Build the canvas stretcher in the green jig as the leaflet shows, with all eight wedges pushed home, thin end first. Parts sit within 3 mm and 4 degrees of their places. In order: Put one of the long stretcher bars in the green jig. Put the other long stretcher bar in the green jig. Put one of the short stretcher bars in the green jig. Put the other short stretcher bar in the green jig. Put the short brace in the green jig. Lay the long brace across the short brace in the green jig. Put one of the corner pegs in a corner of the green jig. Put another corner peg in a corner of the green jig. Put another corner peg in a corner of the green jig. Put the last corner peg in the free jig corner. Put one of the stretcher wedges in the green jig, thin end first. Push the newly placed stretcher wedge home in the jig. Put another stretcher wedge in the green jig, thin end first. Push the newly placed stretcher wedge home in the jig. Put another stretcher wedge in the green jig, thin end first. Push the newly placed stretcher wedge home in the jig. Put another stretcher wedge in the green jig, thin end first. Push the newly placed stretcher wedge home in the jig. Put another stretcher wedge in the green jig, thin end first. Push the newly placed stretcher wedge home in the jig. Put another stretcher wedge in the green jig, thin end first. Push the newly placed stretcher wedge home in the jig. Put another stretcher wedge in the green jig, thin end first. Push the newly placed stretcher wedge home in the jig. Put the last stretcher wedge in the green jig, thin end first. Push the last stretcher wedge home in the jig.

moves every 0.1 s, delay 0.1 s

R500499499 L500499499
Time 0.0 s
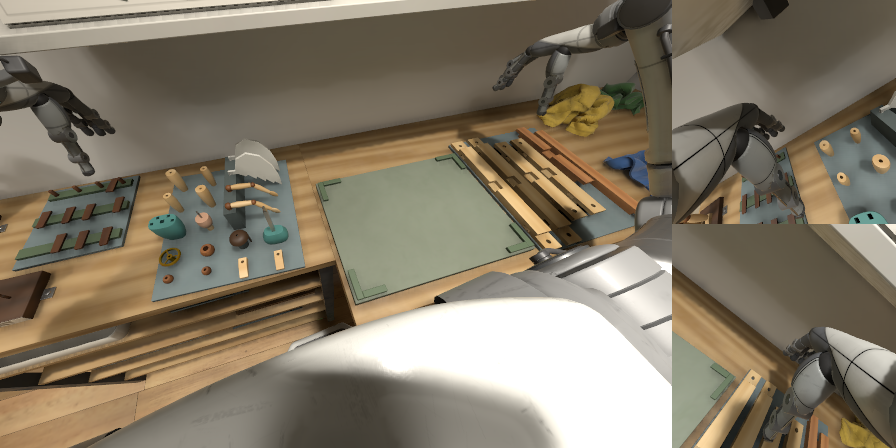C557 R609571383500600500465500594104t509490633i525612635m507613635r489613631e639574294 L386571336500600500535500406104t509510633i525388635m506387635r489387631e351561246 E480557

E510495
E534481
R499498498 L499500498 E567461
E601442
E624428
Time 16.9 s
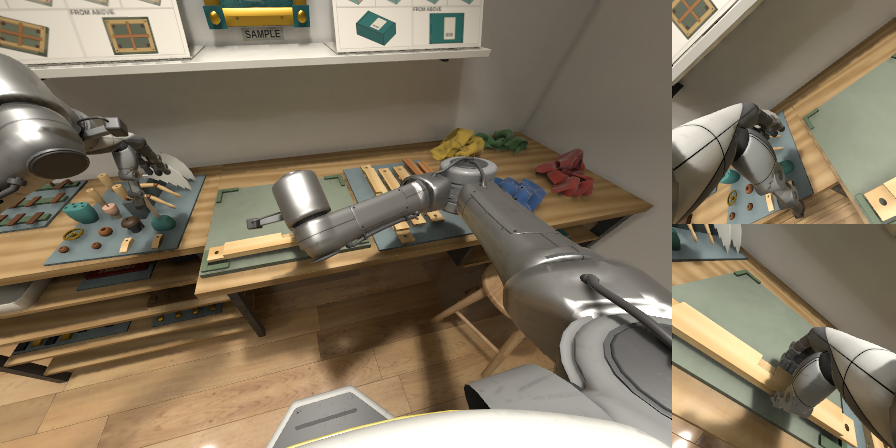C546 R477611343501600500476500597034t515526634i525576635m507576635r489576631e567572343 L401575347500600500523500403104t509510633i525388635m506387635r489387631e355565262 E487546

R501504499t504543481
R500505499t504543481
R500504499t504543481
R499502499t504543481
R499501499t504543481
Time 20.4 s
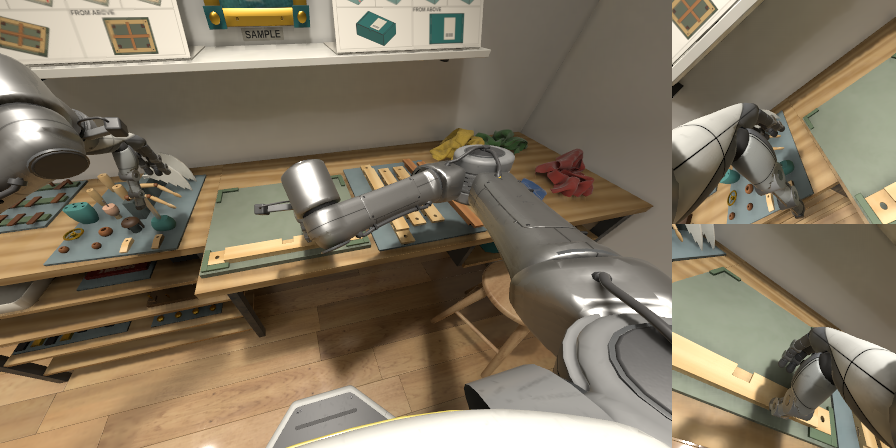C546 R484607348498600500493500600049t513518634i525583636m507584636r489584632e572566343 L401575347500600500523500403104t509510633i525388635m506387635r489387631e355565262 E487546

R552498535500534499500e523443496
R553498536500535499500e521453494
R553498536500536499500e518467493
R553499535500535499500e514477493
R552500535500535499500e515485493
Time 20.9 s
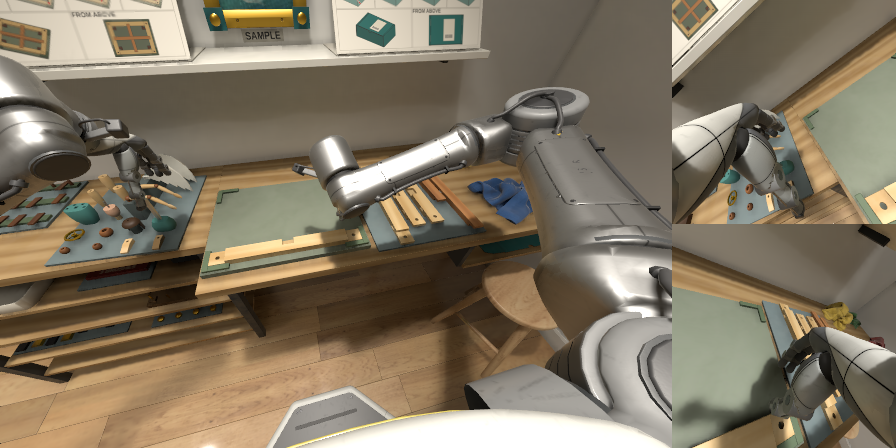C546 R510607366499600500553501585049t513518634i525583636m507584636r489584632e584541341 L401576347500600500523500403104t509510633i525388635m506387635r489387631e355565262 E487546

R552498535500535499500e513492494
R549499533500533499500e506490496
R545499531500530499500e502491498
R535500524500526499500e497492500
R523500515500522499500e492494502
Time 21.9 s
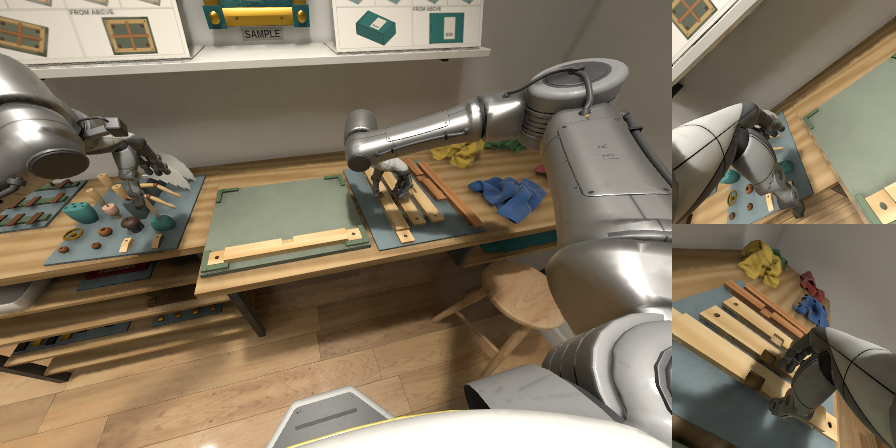C546 R540610387500600500597500523049t513518634i525583636m507584636r489584632e588532338 L401575347500600500523500403104t509510633i525388635m506387635r489387631e355565262 E487546

hold
R500505499500500502500
R500510500500501503500
R501510500
R501507500500500501500
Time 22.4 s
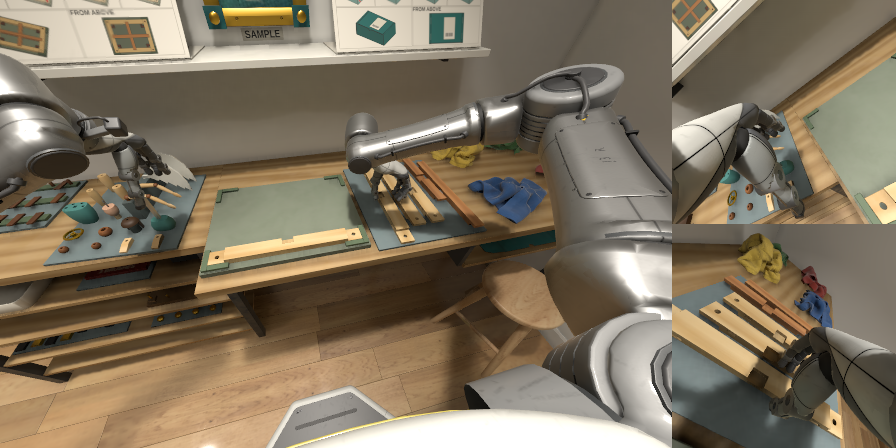C546 R540613387497600500598503521049t513518634i525583636m507584636r489584632e588534339 L401575347500600500523500403104t509510633i525388635m506387635r489387631e355565262 E487546

R501504499
R500503498
R498502498
R495501498
R494499498
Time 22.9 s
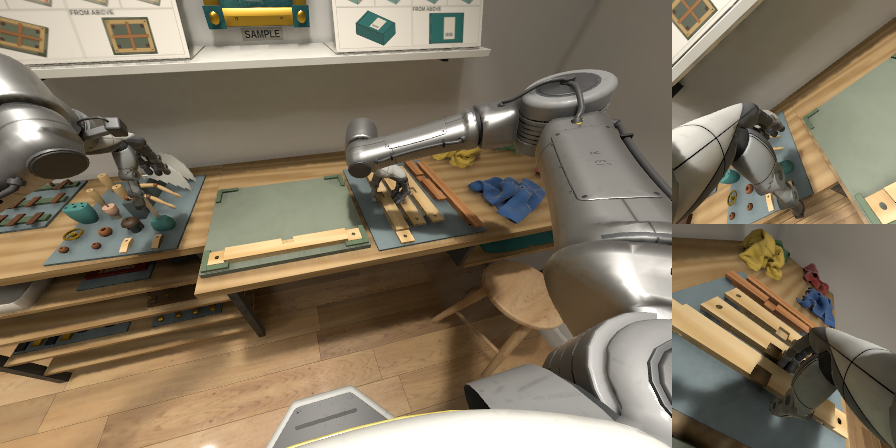C546 R539615387497600500598503521049t513518634i525583636m507584636r489584632e588536339 L401575347500600500523500403104t509510633i525388635m506387635r489387631e355565262 E487546

R493499498
R495499498
Rm499498499
R501496499
R502492499
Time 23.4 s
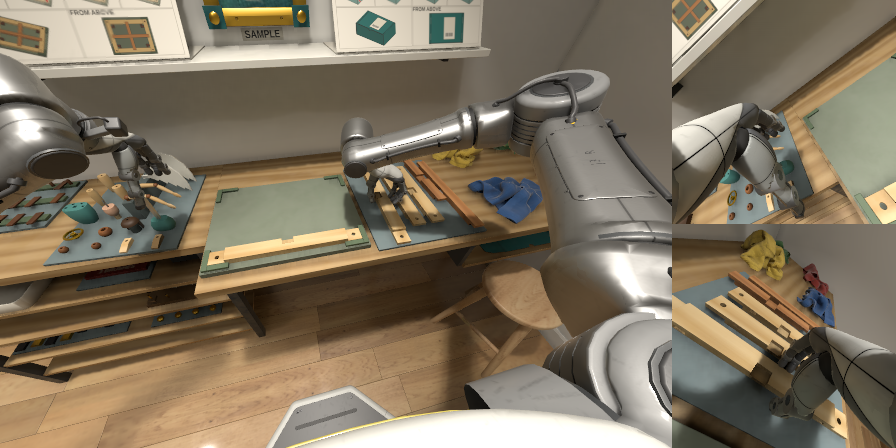C546 R537615386497600499598503522049t513518634i525584636m506584635r489584632e586536340 L401575347500600500523500403104t509510633i525388635m506387635r489387631e355565262 E487546

R502493499
R501496499m501500501
hold
hold
R502500500500500499500t500502500i500498500m500499500r500499500
R503500500500501498500t500505499i500497499m500498499
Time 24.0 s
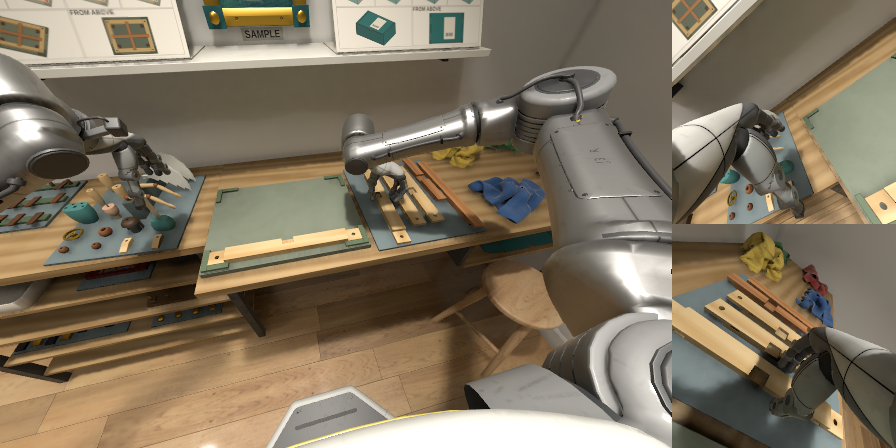C546 R537613386497600499598503522049t513518634i525583636m507583636r489584632e587535339 L401575347500600500523500403104t509510633i525388635m506387635r489387631e355565262 E487546

R504501500501501498500t500501500i500499500m500499500
R503502500501501498500
R503507500
R501512499
R500511499
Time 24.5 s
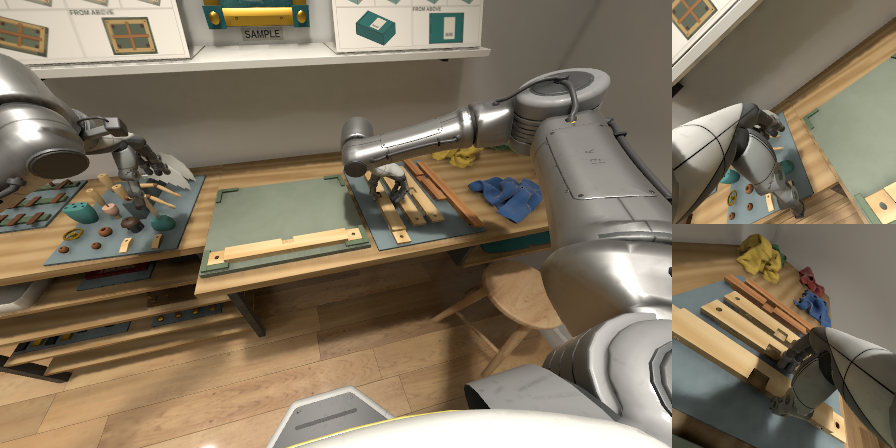C546 R539615387500600500598500520046t514520634i525582636m507582636r489583632e586536340 L401575347500600500523500403104t509510633i525388635m506387635r489387631e355565262 E487546

R500507499
hold
hold
hold
Rt500501500i500498500m500498500r500498500
Rt501505500i500494500m500495500r500494500
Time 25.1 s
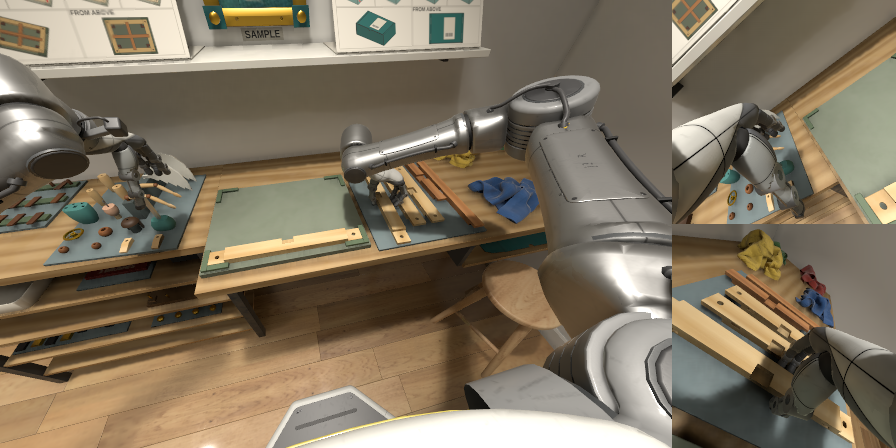C546 R539618387500600500598500520046t513520634i525582636m507582636r489583632e586538340 L401575347500600500523500403104t509510633i525388635m506387635r489387631e355565262 E487546

Rm500494500
Rt501504500i500500499m500498500r500494500
Rt500500501i500502500m500501500r500494500
Rt501516496i499489498m499495498r500495499
Rt503533489i498479495m499489496r500494498
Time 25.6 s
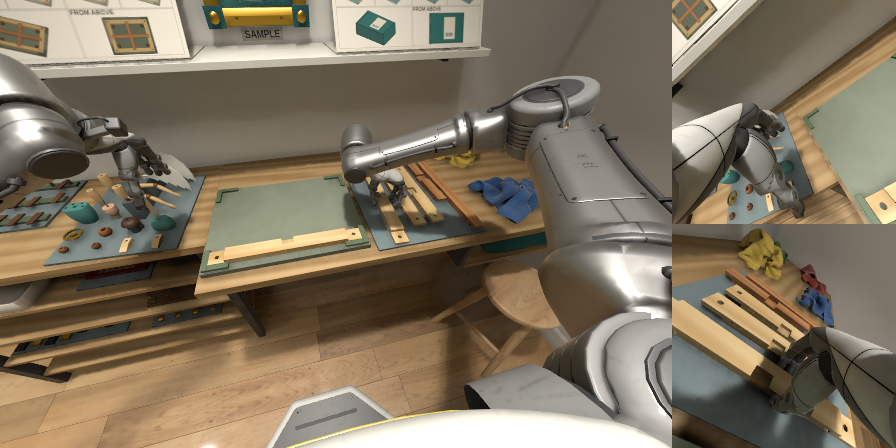C546 R538618387500600500598500520039t514523635i525579635m507578636r489576632e586538340 L401575347500600500523500403104t509510633i525388635m506387635r489387631e355565262 E487546

Rt505545481i497474491m499486495r500492497
Rt505543482r500492498
R500495499t505544481i498474491m500486496
R500491499t505543481r500493498
R501484499t505543481
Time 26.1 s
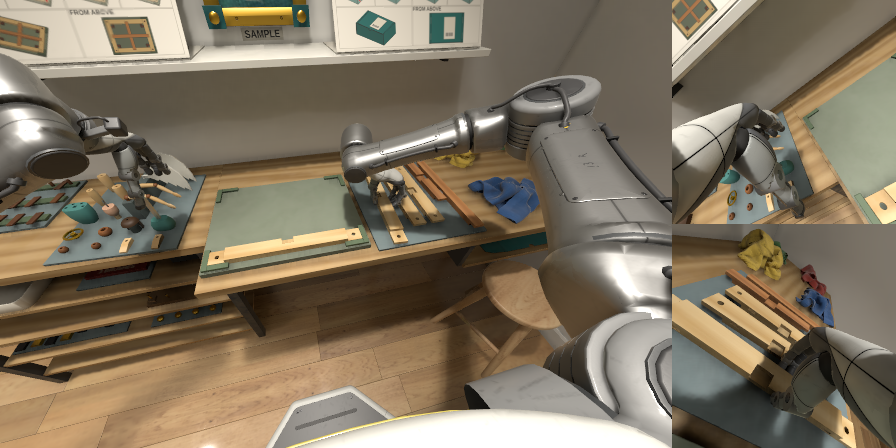C546 R538617387500600500598500520034t514526634i524575635m506575635r488575631e586538340 L401575347500600500523500403104t509510633i525388635m506387635r489387631e355565261 E487546

R499479500500499500500t505544481e497487499
R487475502500493500500t505544481
R473476506500485500500t505544481
R458484510500476500500t504544481
R449494512500471500500t504544481
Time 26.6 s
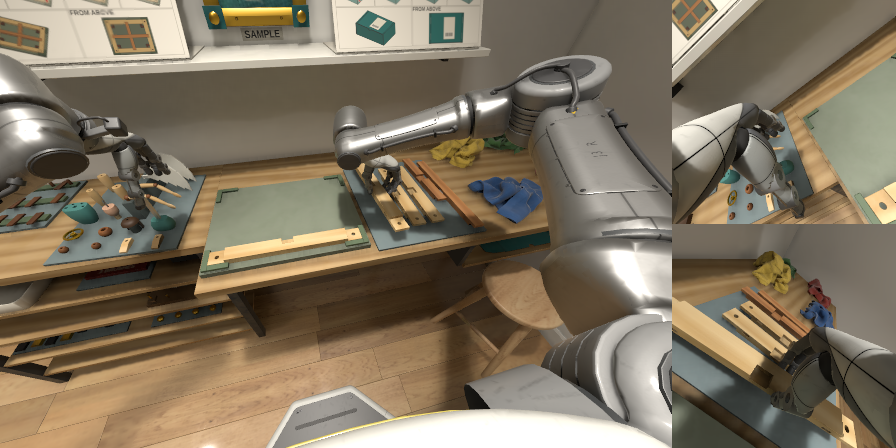C546 R531607389500600500594500534034t514526634i525575635m506575635r488575631e583532340 L401575347500600500523500403104t509510633i525388635m506387635r489387631e355565262 E487546

R444498513500468500500t504544481
R444499513500468500500t504544481e468503507
R444499513500467500500t504544481e468503506
R444499513501467500500t504544481e470505505
R443499513501467501500t504544481e472506504
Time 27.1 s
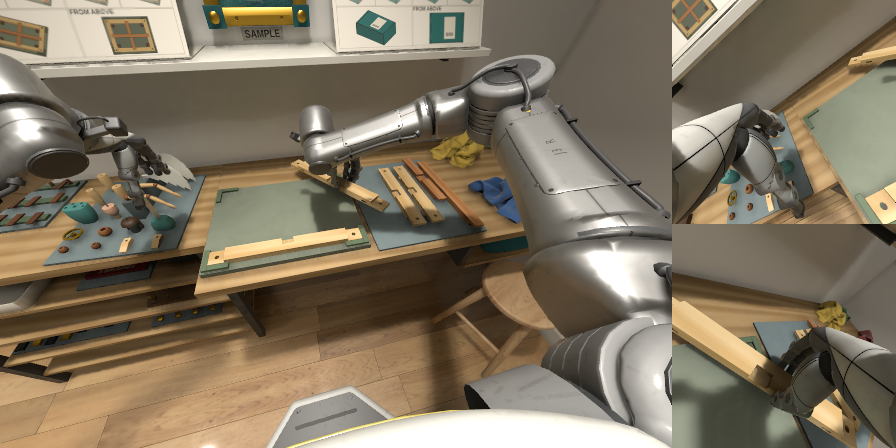C546 R502606396502600498560500580034t514526634i525575635m506575635r488575631e568532344 L401575347500600500523500403104t509510633i525388635m506387635r489387631e355565262 E487546

R443499513501467501500t504544481e472507503
R444498513501468501500t504544481e472507502
R446499512501469501500t504544481e473508501
R452499511501471501500t504543481
R460499510501474501500t504543481
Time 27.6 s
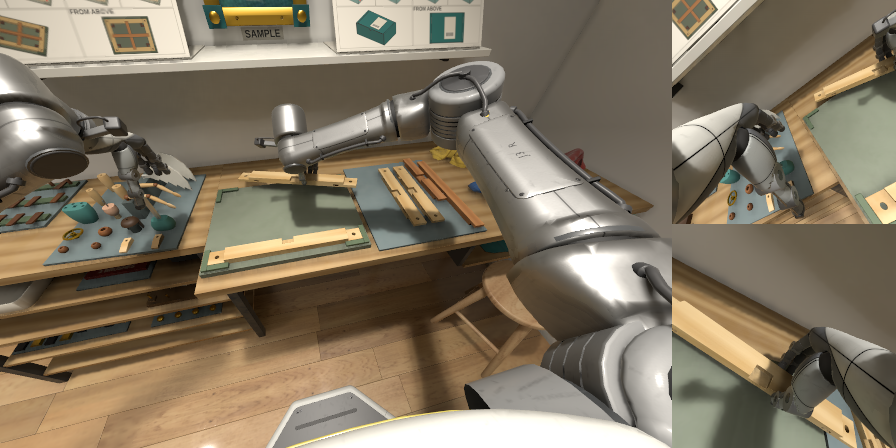C546 R473606403504600500507500600034t514526634i525575635m506575635r488575631e553534345 L401575347500600500523500403104t509510633i525388635m506387635r489387631e355565262 E487546

R474500507501479501500t504544481
R486502503500483501500t504543481
R495507500500490502500t504543481
R500510500t504543481
R502508499t503543481
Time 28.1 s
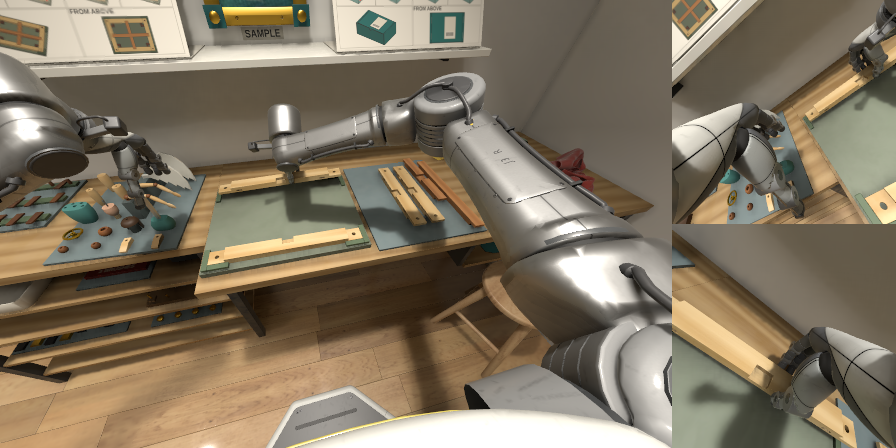C546 R462609405503600501477500597034t514526634i525575635m506575635r488575631e548538345 L401575347500600500523500403104t509510633i525388635m506387635r489387631e355565262 E487546

Rt503543481
Rt503543481
Rt503543482
R501499499500499500500t503543482
R502500500500498501500t503543482
R503502500500498502500t503543481
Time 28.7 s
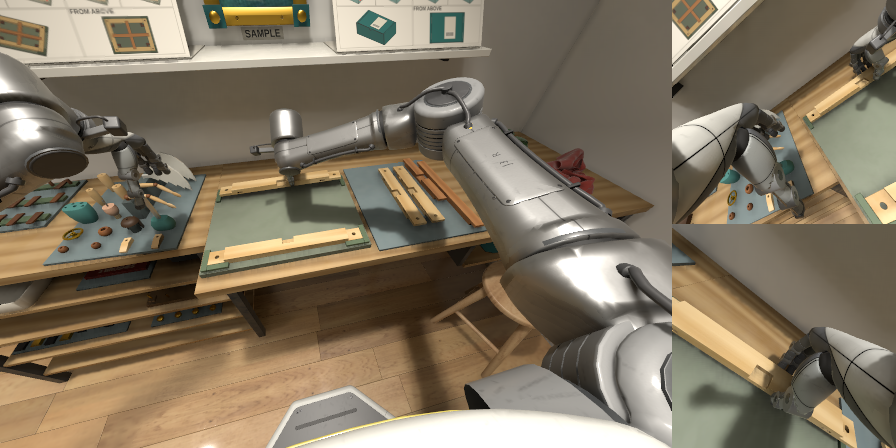C546 R462610405503600501477500597034t514525634i525575635m506575635r488575631e549540345 L401575347500600500523500403104t509510633i525388635m506387635r489387631e355565262 E487546

R503504500t503543481
R502505500500499501500t503543482
R501505499t503543482
R501505499t503543482
R499503499t503543482
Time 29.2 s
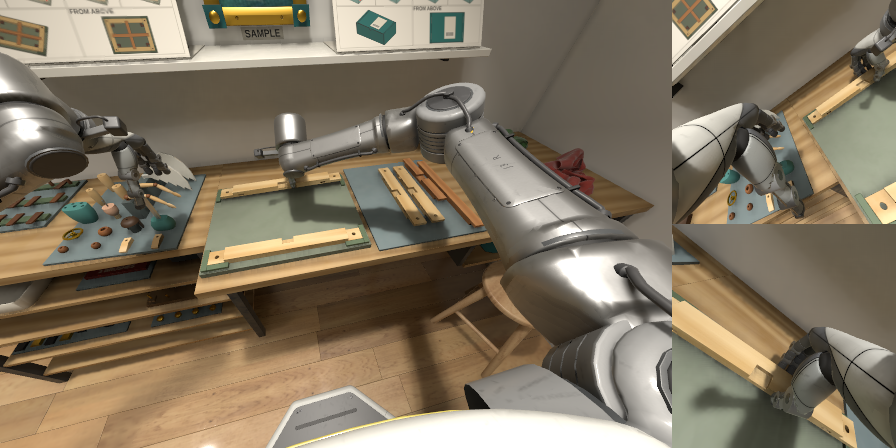C546 R463613406501600501475500597034t514525634i525575635m506575635r488575631e550542345 L401575347500600500523500403104t509510633i525388635m506387635r489387631e355565262 E487546

R498501499t503543482
R499500499t503543482e494501500
R501502499500500501500t503543482e498502500
R501502499499500502500t503543482e500503500
R502503499499500503500t503543482
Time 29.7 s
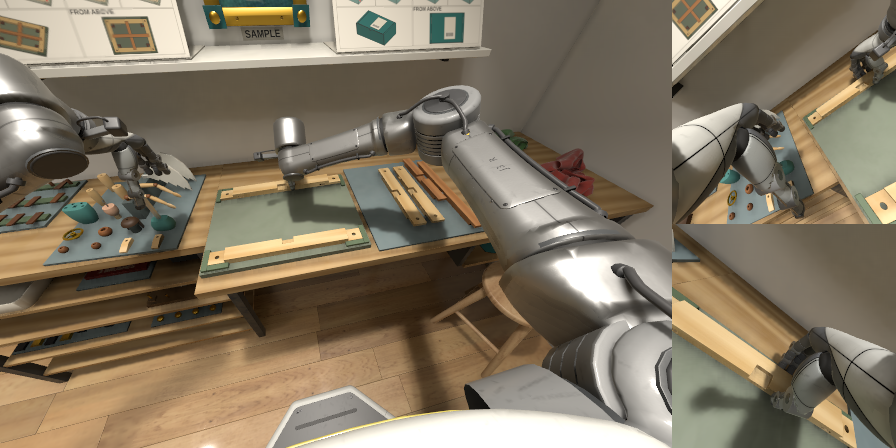C546 R462615406501600501475500597034t514525634i525575635m506575635r488575631e549543345 L401575347500600500523500403104t509510633i525388635m506387635r489387631e355565261 E487546

R502501500t502543482
R502501501t502543482
Rt502543482
R501500500t502543482
Rt502543482
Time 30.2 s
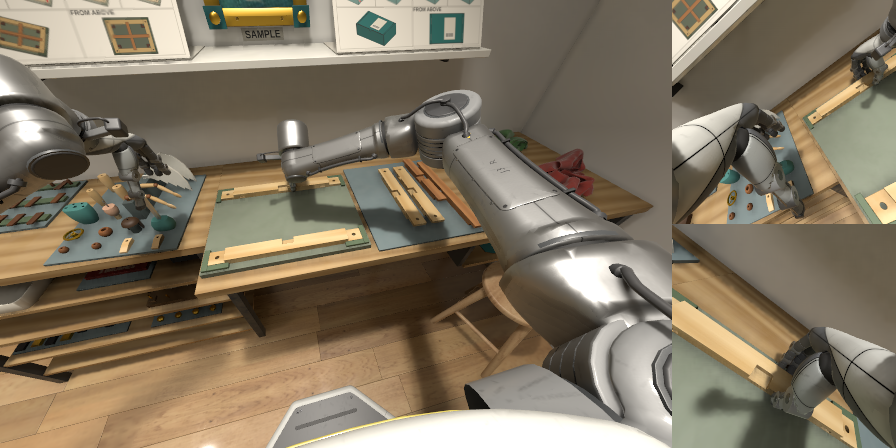C546 R462617406498600500475500597034t514525634i525575635m506575635r488575631e550544346 L401575347500600500523500403104t509510633i525388635m506387635r489387631e355565261 E487546

Rt502543482
R501499499t502543482
Rt502543482
Rt501534488i498480494m500490496r500495499
Rt500512498i499493499m500496499r500498500
Rt500499500i500501500m500501500r500501500
hold
Ri500501500m500501500r500501500
Rt500500499i500501500m500501500r500501500
Rt500498500i500503500m500503500r500503500
Rt499494500i500507500m500506500r500506500
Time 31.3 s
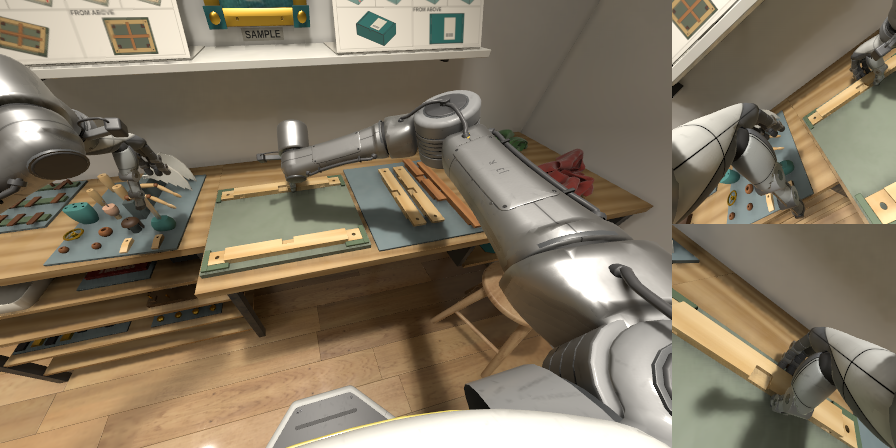C546 R462617406498600500475500597039t514522634i525577635m506577635r488577631e550544346 L401575347500600500523500403104t509510633i525388635m506387635r489387631e355565261 E487546

Rt499494500i500507500m500507500r500507500
Rt500497500i500504500m500504500r500504500
R501498499i500501500m500501500
R501493499t500501500i500499500m500499500
R501487499
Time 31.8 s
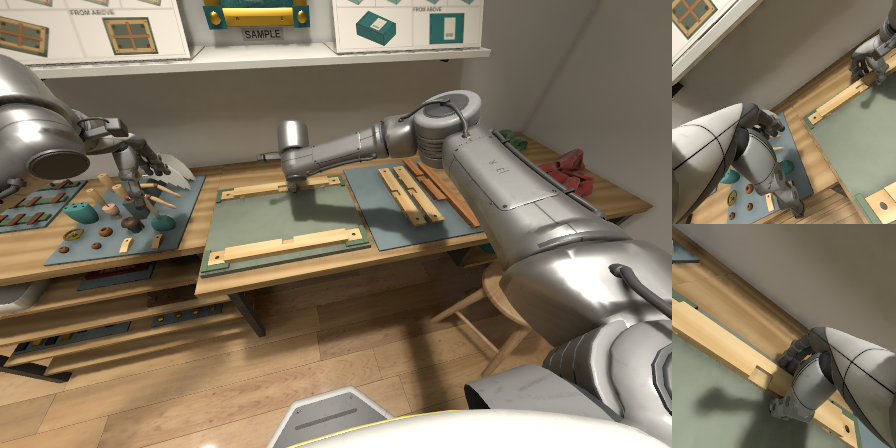C546 R462617406498600500475500597051t513517634i525585635m507584635r488584631e550544346 L401575347500600500523500403104t509510633i525388635m506387635r489387631e355565261 E487546

R503481499500499500500i500499500
R508479499500497500500
R523482500500490500500
R539488499500482500500e543490498
R554494499500476500500e556489494
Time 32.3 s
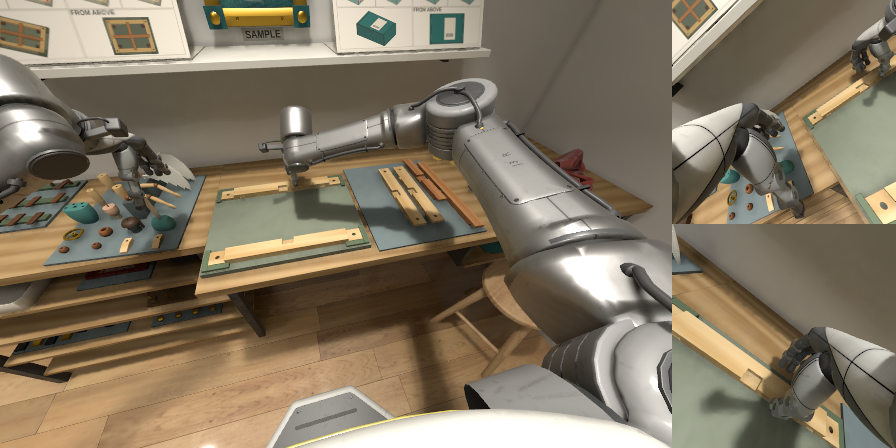C546 R466608406499600500468500595050t513518634i525584635m507583635r488584631e556540345 L401575347500600500523500403104t509510633i525388635m506387635r489387631e356565262 E487546

R561497498500473500500e559490490
R564499498500471500500e556491487
R565499498500470500500
R565499499499470500500
R564499499499470500500
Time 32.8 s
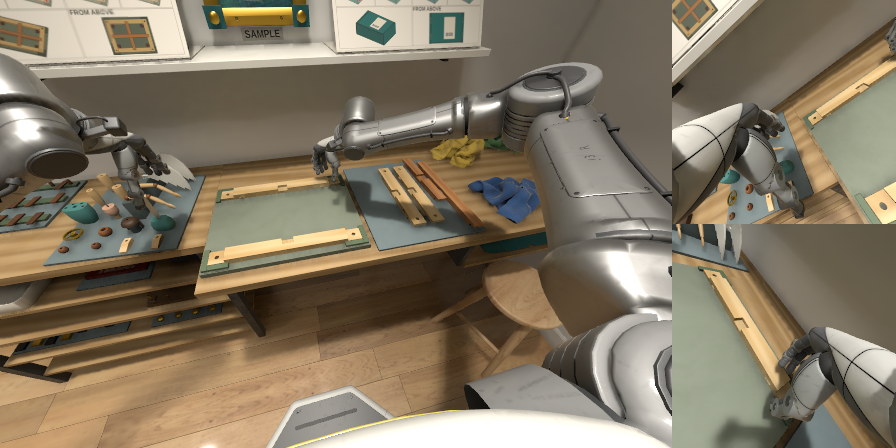C546 R496607406499600500428500569049t513518634i525583635m507583635r488584631e586534340 L401575347500600500523500403104t509510633i525388635m506387635r489387631e355565261 E487546

R563499498500470500500
R564500498500470500500
R564499498499470500500
R562499498499471499500e510518497
R556499498499473499500e502513500
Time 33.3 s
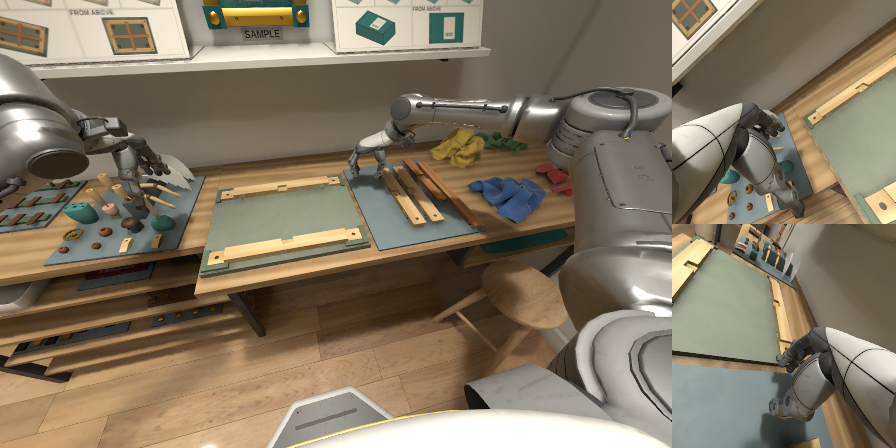C546 R528607406500600500403500523049t513518634i525583635m507583635r488584631e604540332 L401575347500600500523500403104t509510633i525388635m506387635r489387631e355565261 E487546

R549500498499475500500e496511503
R535500498499478500500
R522502498500483499500
R510507499500489499500
R503511499
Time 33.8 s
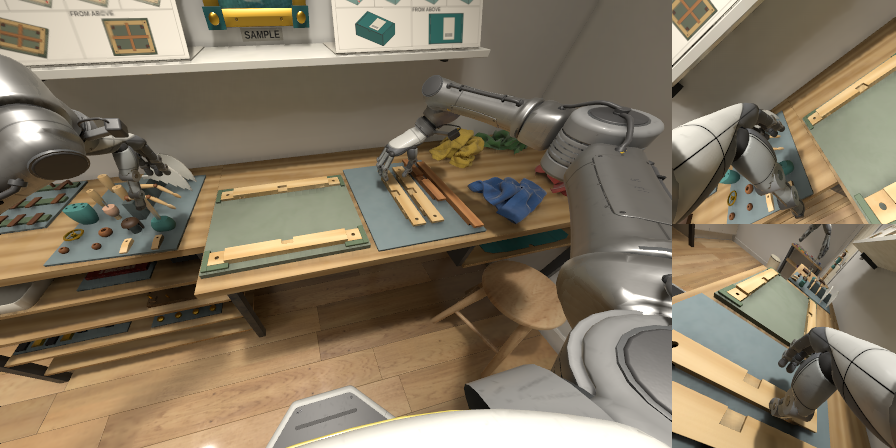C546 R550608405500600501402500482049t513518634i525583635m507583635r488584631e604545332 L401575347500600500523500403104t509510633i525388635m506387635r489387631e355565261 E487546

R500509499
R500503498
hold
hold
hold
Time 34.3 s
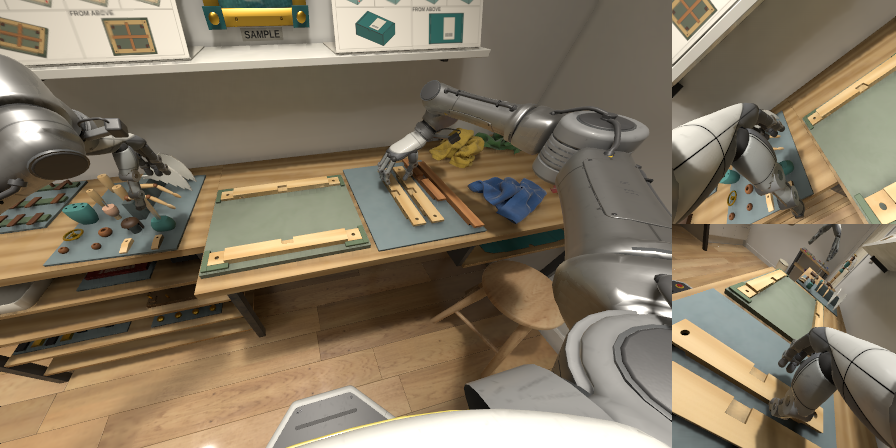C546 R551611405500600500403500478049t513518634i525583635m507583635r488584631e603547333 L401575347500600500523500403104t509510633i525388635m506387635r489387631e355565261 E487546

hold
R499499499
hold
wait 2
R500505499r500499500
R501512499t500508500i500495500m500498500
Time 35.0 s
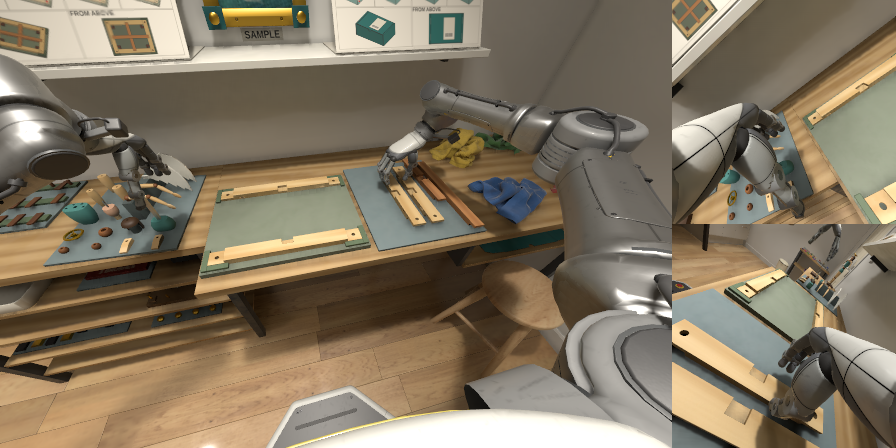C546 R551611405500600500403500478049t513518634i525583635m507583635r488584631e603547333 L401575347500600500523500403104t509510633i525388635m506387635r489387631e355565261 E487546

R501516498t500501500i500499500m500499500
R500515498t500506500i500497500m500498500
R499511498t500498500i500501500m500499500
R498506499
R498502499m500501500
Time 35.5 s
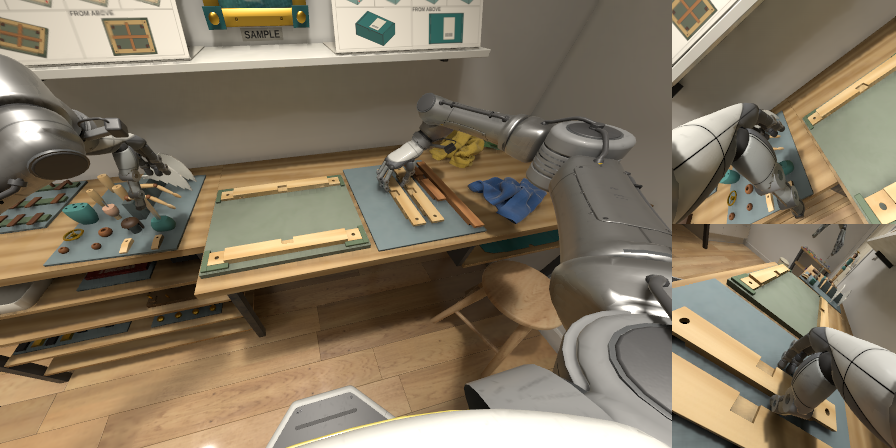C546 R551618405500600500403500478044t514521634i525581635m506581635r488583631e602551334 L401575347500600500523500403104t509510633i525388635m506387635r489387631e355565261 E487546

hold
hold
R500499498t500501500i500498500m500498500r500498500
Rt501504500i500495500m500495500r500495500
Rr500495500
R500499499t501504500i500495500m500495500r500495500
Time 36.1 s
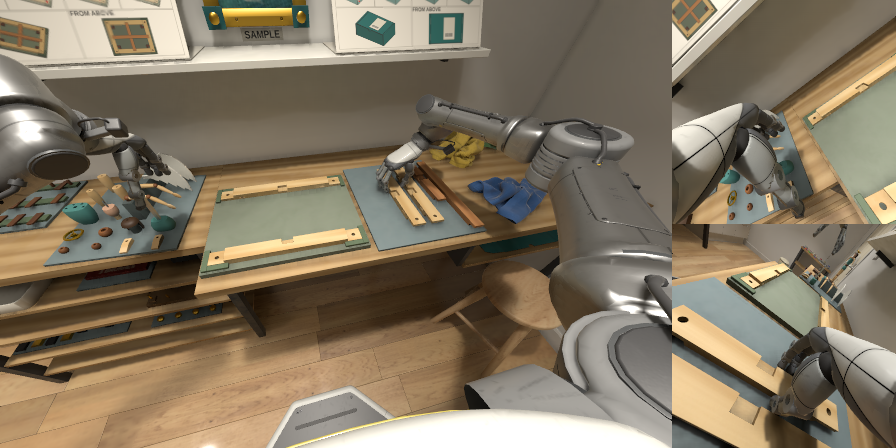C546 R550619405500600500403500478040t514522634i525578635m506579635r488579631e602552334 L401575347500600500523500403104t509510633i525388635m506387635r489387631e355565261 E487546

Rt500498500i500495500m500495500r500495500
Rt500499500i500499500m500501500r500494500
Rt501518497i499492498m500497499r500496500
Rt504536490i498483495m500492497r500494498
Rt505546482i498476492m500488496r500491497
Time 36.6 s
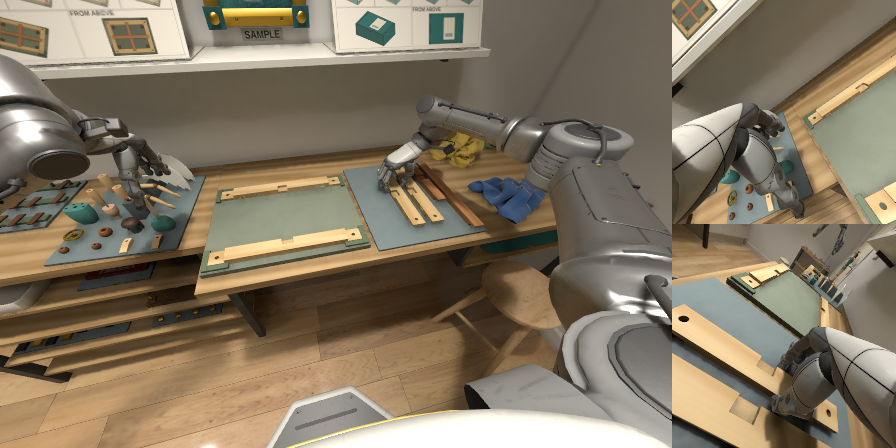C546 R550619405500600500403500478036t514523634i525574635m506575635r488575632e602552334 L401575347500600500523500403104t509510633i525388635m506387635r489387631e355565261 E487546

R500495499t505544482i498476491
R500490499t505545481i497473490m499486495
R500483498t505545481
R497478497t505545481e497488503
R485475494500500499500t505545481r501492498
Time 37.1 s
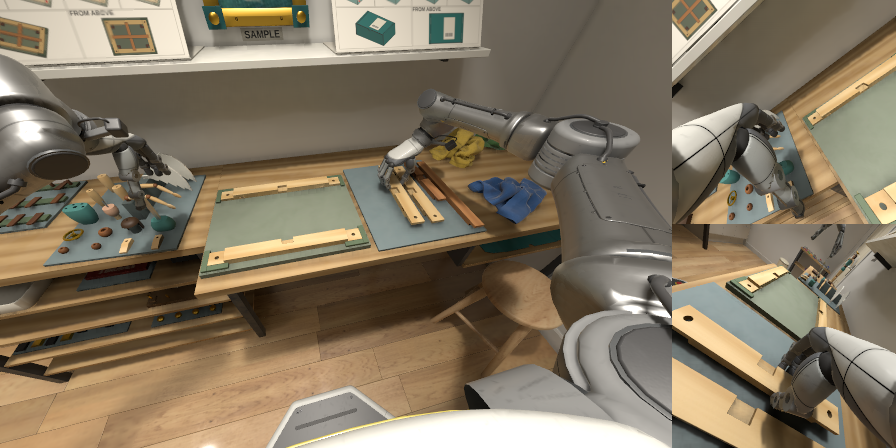C546 R550615405500600500403500478034t514525634i523574635m506574635r488574631e603550333 L401575347500600500523500403104t509510633i525388635m506387635r489387631e355565261 E487546

R470477490501500498500t505545481
R455485485501500497500t505545481
R445493483501500497500t505545481e484494508
R441498481502500497500t504545481e480493510
R441498481502500498500t504545481e478494510
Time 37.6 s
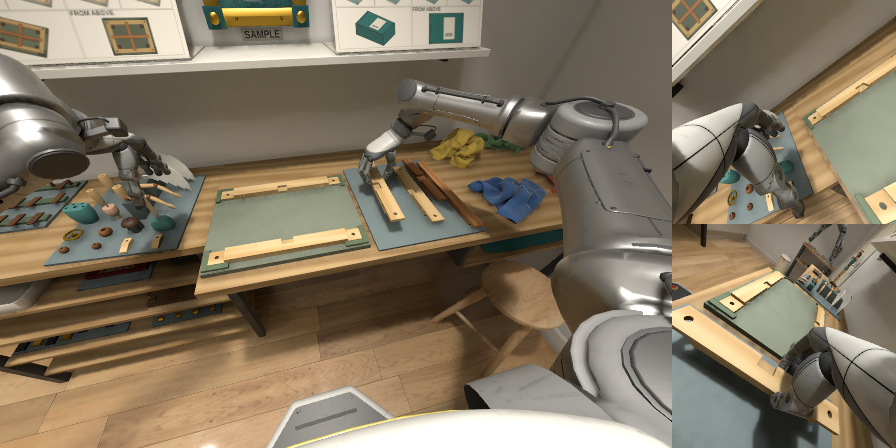C546 R530607399505600502403505478034t514525634i523574635m506574635r489574631e600544335 L401575347500600500523500403104t509510633i525388635m506387635r489387631e355565261 E487546

R446499482502500498500t504545481e476497511
R453499484501500498500t504545481e475496510
R463501487501500498500t504545481
R473503490501500498500t504545481
R486507495t504545481
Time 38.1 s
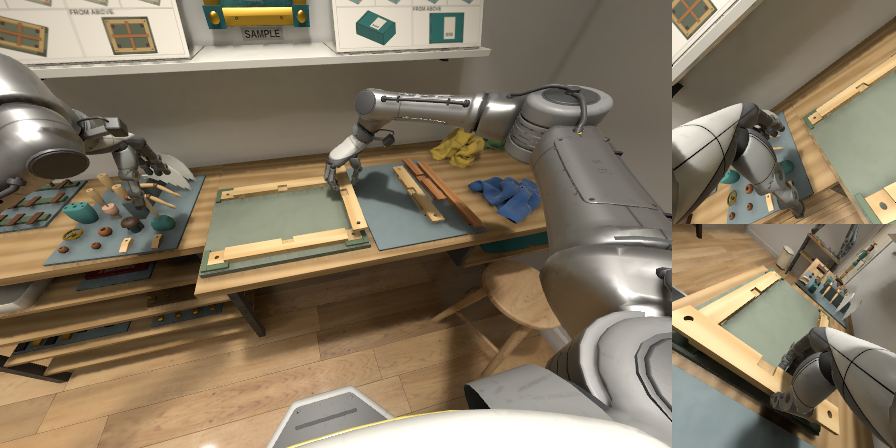C546 R506607391510599504403510478034t514525634i523574635m506574635r489574631e589540339 L401575347500600500523500403104t509510633i525388635m506387635r489387631e355565262 E487546

R496511497t504545481
R501509499t503545481
Rt503545481
Rt503545481
Rt503545481
Rt503545481
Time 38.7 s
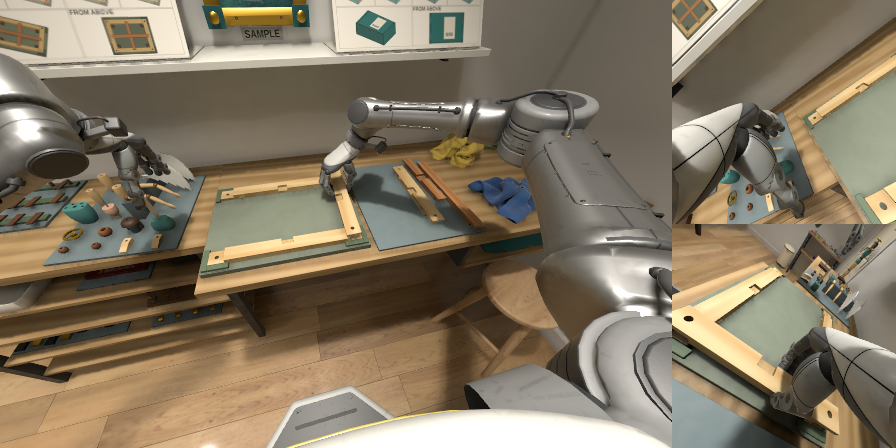C546 R503611391510599505403511478034t514524634i523574635m506574635r489574631e587542340 L401575347500600500523500403104t509510633i525388635m506387635r489387631e355565261 E487546

Rt503545481
Rt503545481
R502499499t503545481
Rt503545481
Rt502545481
Rt502545481
Rt502545481
R500499499500499500500t502545481r500493498
R499500499499498499500t502545481
R499502499498498498500t502545481
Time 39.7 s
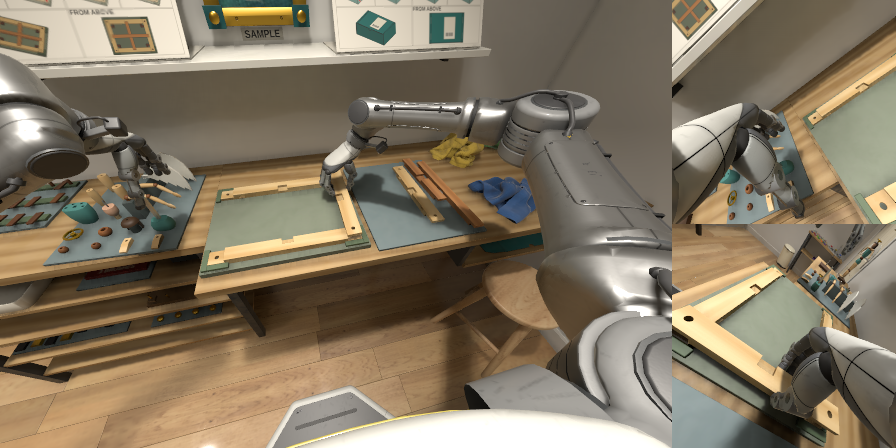C546 R504611391510599505403511477034t514525634i523574635m506574635r489574631e587542340 L401575347500600500523500403104t509510633i525388635m506387635r489387631e355565261 E487546

R499503500t502545481
R500503500t502545481
R501503499t501545481m500487496
R501503498t501545481i499474491
R501501498t501545481
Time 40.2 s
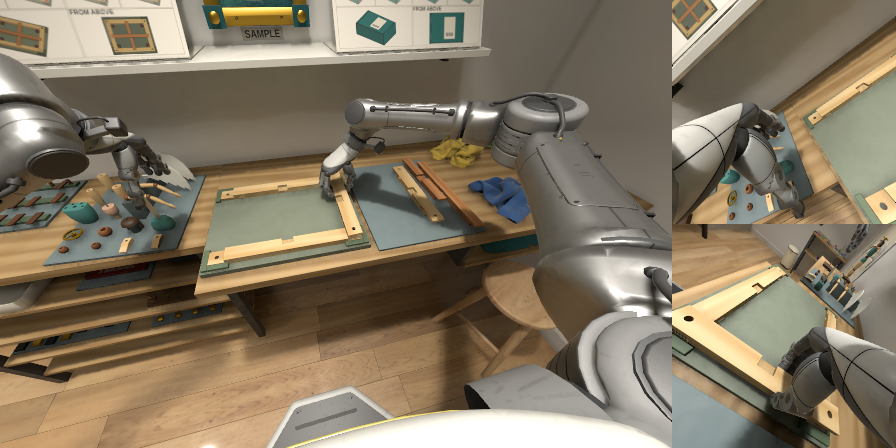C546 R503613391512599503404512475034t514525634i523574635m506574635r488574631e585543341 L401575347500600500523500403104t509510633i525388635m506387635r489387631e355565261 E487546

R501500497t501545481
R501499497t501545481
R502500497499500500500t501545481
R501501499497500500500t501545481
R500502499t501545481
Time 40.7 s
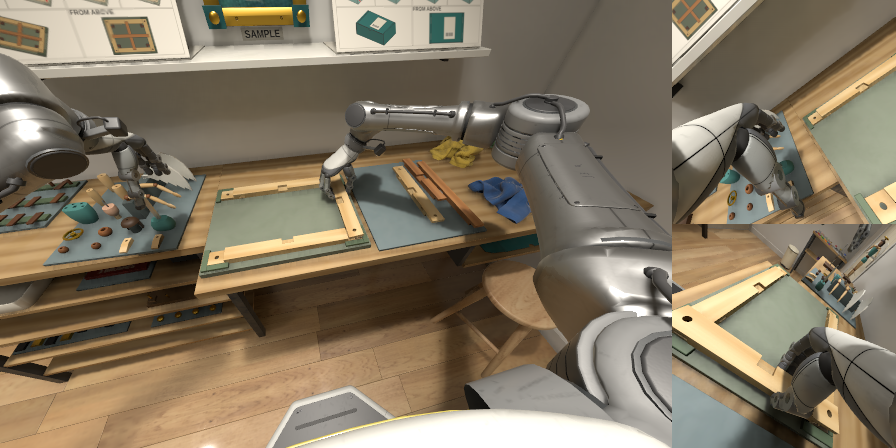C546 R504614390512599503404512476034t514525634i524574635m506574635r488574631e585544341 L401575347500600500523500403104t509510633i525388635m506387635r489387631e355565261 E487546

R498501499t501545481
R498500499499499502500t500545481
R500500500498500505500t500545481
R502501500498500507500t500545481
R502502500499500505500t500545481
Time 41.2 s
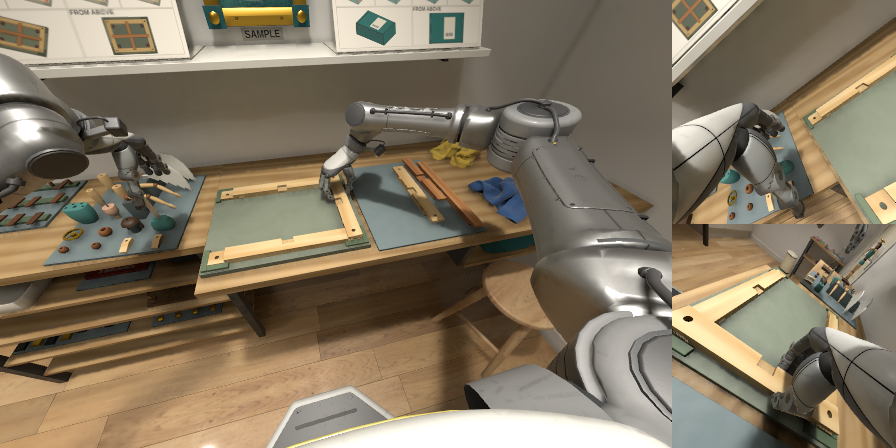C546 R503615390508600499404508475034t514524634i524574635m506574635r488574631e585546341 L401575347500600500523500403104t509510633i525388635m506387635r489387631e355565261 E487546

R502502499500500503500t500545481
R501502499500500502500t500545481
R501502499500500502500t500545481
Rt500545481
Rt500545481
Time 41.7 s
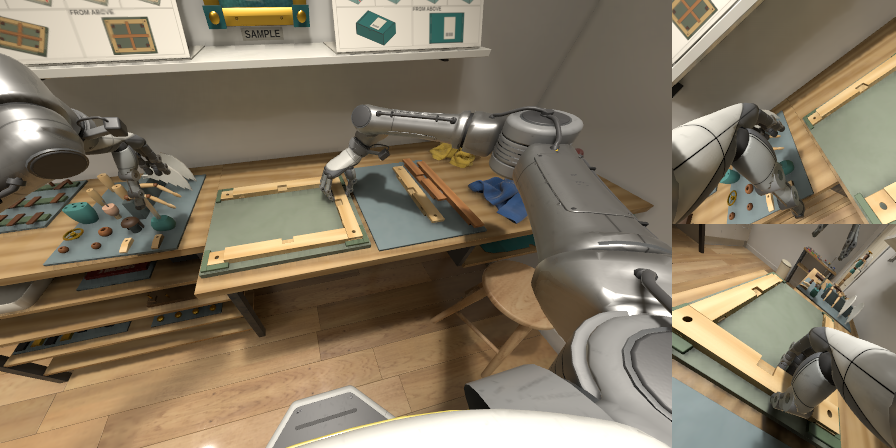C546 R503616390502600498403502475034t514524634i524574635m506574635r488574631e587549341 L401575347500600500523500403104t509510633i525388635m506387635r489387631e355565261 E487546

R501499499t500545481
Rt500545481
Rt498524493i500487496m500493498r500497499
Rt500499500i500499500m500499500r500499500
Ri500501500m500501500r500501500
hold
Rt500501500i500501500m500501500r500502500
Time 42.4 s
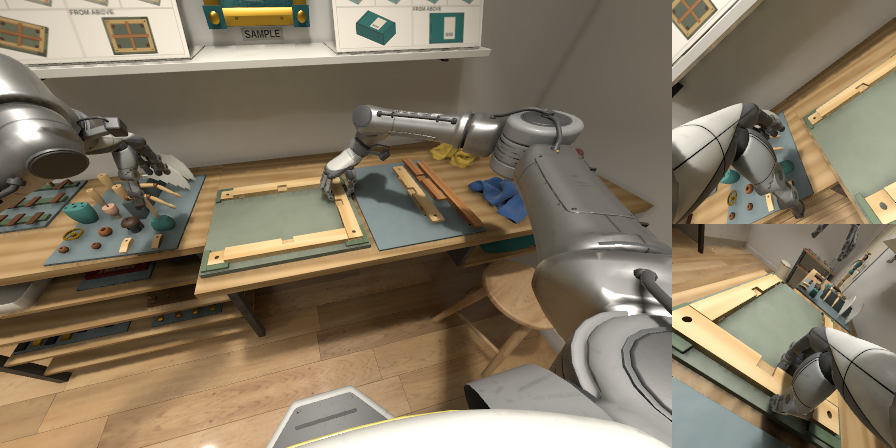C546 R503616390502600498403501475038t514521634i525576635m506576635r488575631e587549341 L401575347500600500523500403104t509510633i525388635m506387635r489387631e355565262 E487546

Ri500501500m500501500
Rt500497499i499505500m500505500r500505500
Rt499493499i500509500m500508500r500508500
Rt499495500i500507500r500506500
Rt500499500i501502500m500503500
R501496499
R501491499t500502500m500499500e496494502
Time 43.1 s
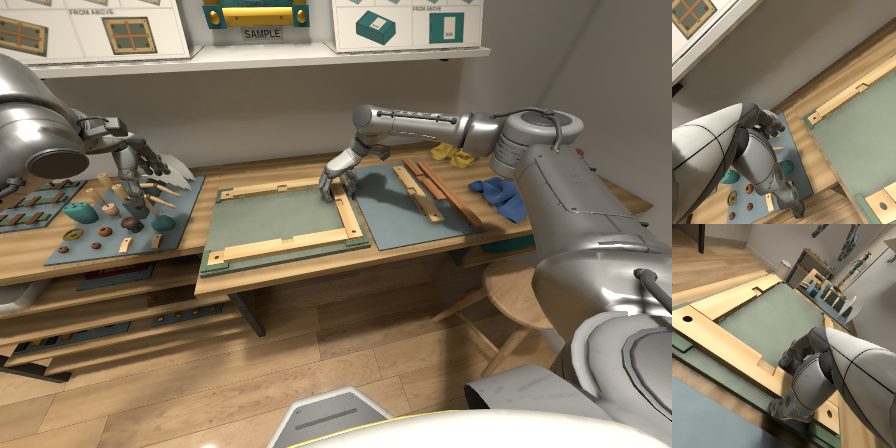C546 R503617390502600498403501475052t513516634i525584635m506584635r488583631e587549341 L401575347500600500523500403104t509510633i525388635m506387635r489387631e355565261 E487546

R501484499500501500500
R502478499500502500500
R507479499500508500500
R515485500500518500500
R523492500500527500500
